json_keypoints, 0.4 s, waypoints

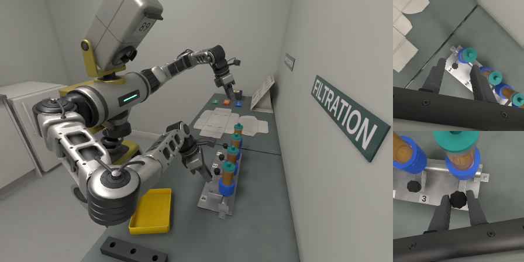R 415 -18 133, 47 18 -87, 36 -93 0, 26. L 426 334 329, 36 21 -91, 50 -86 0, 41. Base. Camera 534 -532 594, -27 84 -46, 95 31 1
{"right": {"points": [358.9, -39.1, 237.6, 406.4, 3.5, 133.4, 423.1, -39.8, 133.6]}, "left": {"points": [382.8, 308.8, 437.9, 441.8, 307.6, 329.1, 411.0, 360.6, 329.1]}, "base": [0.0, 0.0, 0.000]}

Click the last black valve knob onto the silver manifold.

{"right": {"points": [358.4, -39.2, 206.1, 408.5, -2.8, 102.1, 420.1, -33.0, 102.1]}, "left": {"points": [382.7, 308.8, 437.7, 441.8, 307.7, 328.8, 411.0, 360.7, 328.8]}}
